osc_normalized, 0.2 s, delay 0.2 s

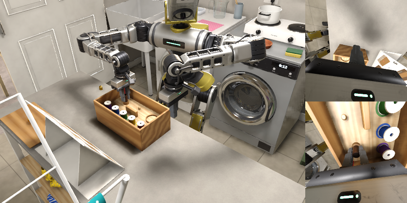R 364 -128 98, 0 0 -100, 98 -21 0, 19. L 473 197 202, 0 0 -100, 98 -20 0, 0. Base. Camera 1171 576 852, -67 -45 -59, -53 85 -5

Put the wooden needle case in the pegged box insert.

[-0.002, 0.001, 0.001, 0.000, 0.000, 0.000, 0.76, 0.000, 0.000, 0.000, 0.000, 0.000, 0.000, 1.00, 0.000, 0.000, 0.000]
